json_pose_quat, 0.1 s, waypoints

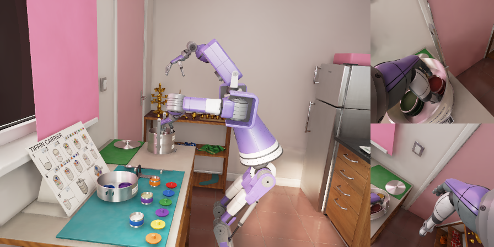R 464 -370 480, 0 0 -100, 100 0 0, 96, tips 15 -12 123, 21 106 124, 4 106 125, -13 107 122. L 480 -158 104, -3 -21 -98, -99 16 -1, 40, tips 16 -9 125, 15 -84 125, 6 -44 72, -10 -40 65. Base. Camera 197 1581 623, 9 -97 -24, -99 -10 6
{"right": {"position": [0.464, -0.370, 0.480], "rotation": [0.001, 0.707, 0.707, 0.001], "gripper": 0.096, "thumb": [0.015, -0.012, 0.123], "index": [0.021, 0.106, 0.124], "middle": [0.004, 0.106, 0.125], "ring": [-0.013, 0.107, 0.122]}, "left": {"position": [0.480, -0.158, 0.104], "rotation": [0.078, 0.643, -0.759, 0.071], "gripper": 0.040, "thumb": [0.016, -0.009, 0.125], "index": [0.015, -0.084, 0.125], "middle": [0.006, -0.044, 0.072], "ring": [-0.010, -0.040, 0.065]}, "base": [0.000, 0.000, 0.000]}

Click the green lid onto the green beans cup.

{"right": {"position": [0.464, -0.369, 0.480], "rotation": [0.000, 0.707, 0.707, 0.000]}, "left": {"position": [0.469, -0.149, 0.144], "rotation": [0.081, 0.644, -0.758, 0.065], "gripper": 0.039, "index": [0.015, -0.085, 0.125], "middle": [0.006, -0.044, 0.074]}}
